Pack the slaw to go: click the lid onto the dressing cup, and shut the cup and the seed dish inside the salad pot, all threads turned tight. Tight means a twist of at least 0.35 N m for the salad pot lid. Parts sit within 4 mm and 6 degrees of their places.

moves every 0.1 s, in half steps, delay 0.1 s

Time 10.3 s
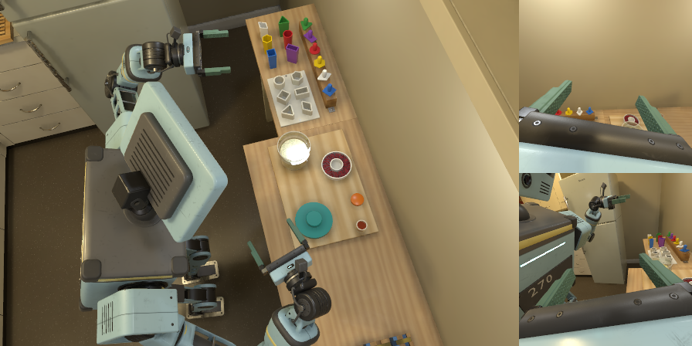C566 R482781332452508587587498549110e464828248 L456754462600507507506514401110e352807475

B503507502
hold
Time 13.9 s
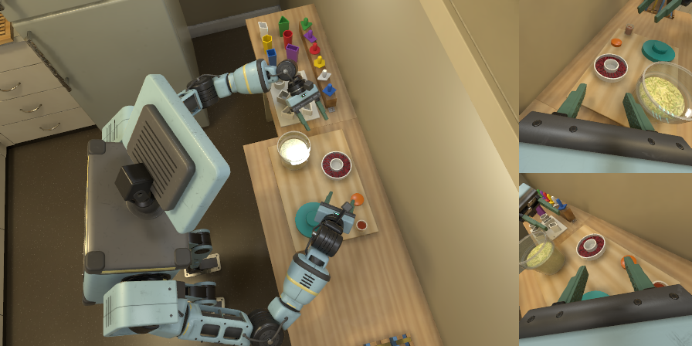C566 R539833370532555577590506458062e474824271 L524837439544557430412509453064e425819468

R538548516489522501500 L547526414506522511500
R539548513487520500500 L542534412506522511500
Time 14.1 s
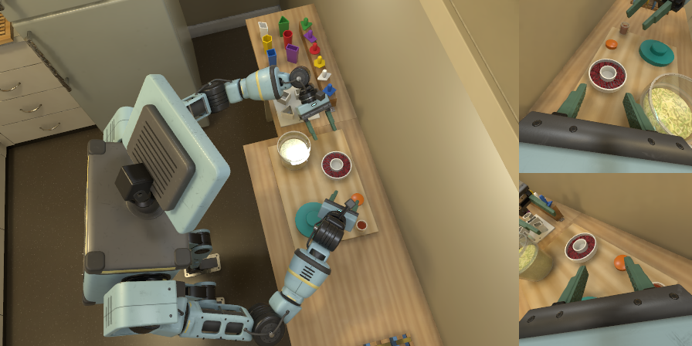C566 R544838371538559572587505451062e475824275 L530840430535560428408507461064e435818462

R536544513487518500500 L533540417506522511500
R528536510491516500500 L522536434505518509500
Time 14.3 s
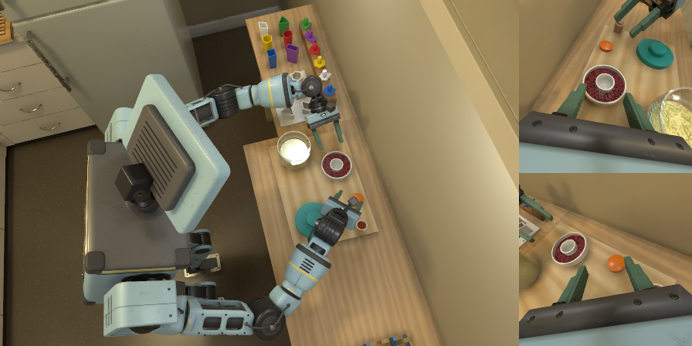C566 R548843373543562566583502444062e475823280 L535843420527563427405504469064e443816454

R519526506494512501500 L512528455503512505500
R508512502 L505514479
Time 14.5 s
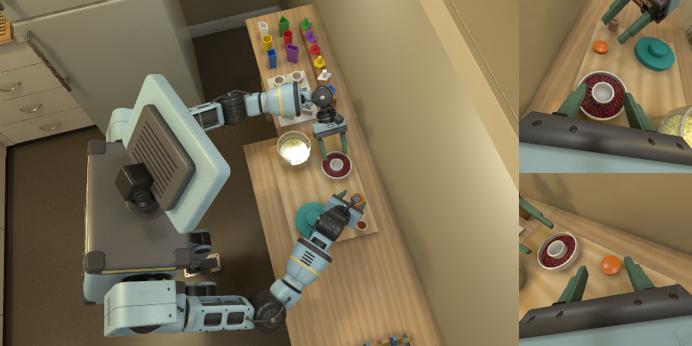C566 R551848374546565561579501439062e475823284 L537847413519565426403501476064e450814447

hold
hold
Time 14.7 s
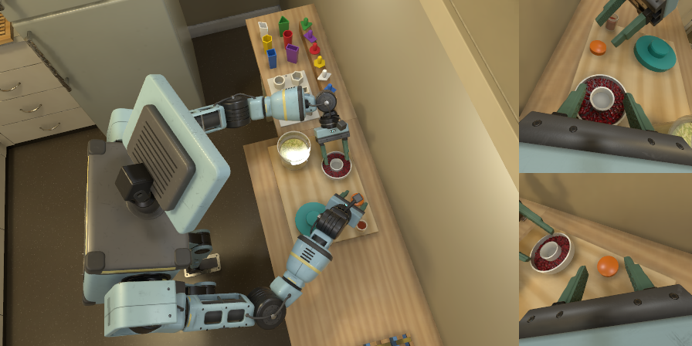C566 R553849374548566559578500437062e475823286 L538849410517565426402500478064e452814444

R500500500
R504504503 L500504500
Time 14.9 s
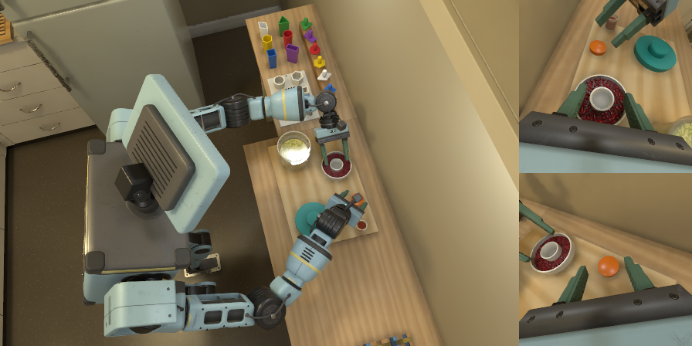C566 R553849374548565559578500437062e475823286 L538849410517565426402500478064e452814445

R507512510 L502512499
R511522517 L504520498
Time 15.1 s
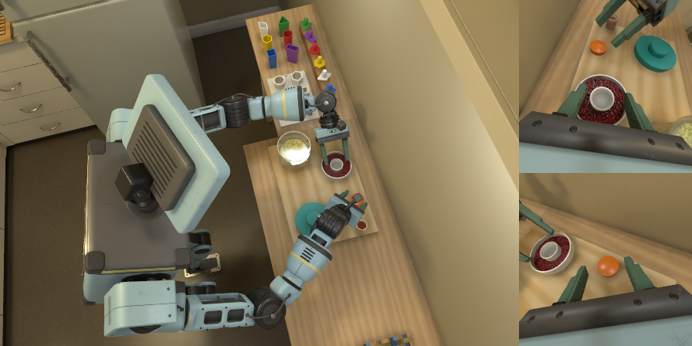C566 R553850375548565559578500437062e475822287 L538850410517565426403500478064e452814444

R514532518 L504524500
R512534514 L503524501
